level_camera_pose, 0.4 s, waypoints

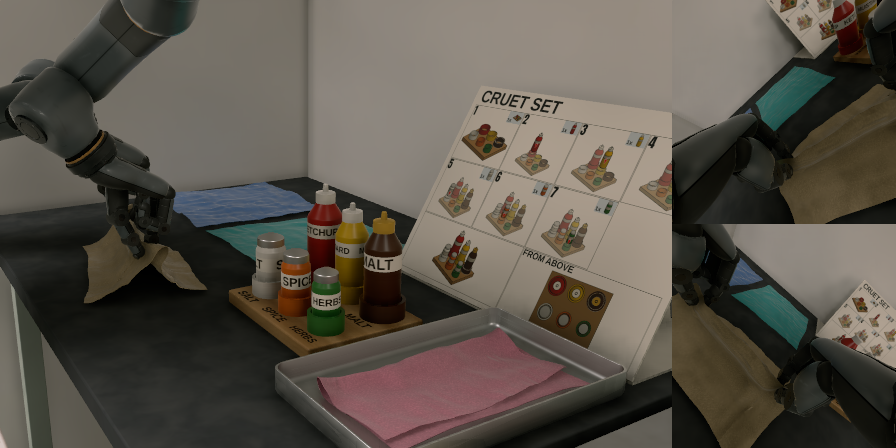R -254 323 986, 2 100 0, 84 -1 54, 0, tips 16 40 122, 24 52 123, 6 45 63, -14 43 56. L -322 323 1163, 1 100 1, -90 1 -43, 0, tips 16 -41 122, 24 -54 124, 6 -45 63, -14 -43 56. Base. Camera 390, 0 28 96, 100 -1 0
R436581497502600500584499554000t500500500i500500500m500500500r500500500 L420581541501600501410501457000t500500500i500500500m500500500r500500500 B500500500

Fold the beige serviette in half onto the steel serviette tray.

R437570497507600502589493545000t502513495i499488495 L421570542506600503406507467000t503486495i499514494
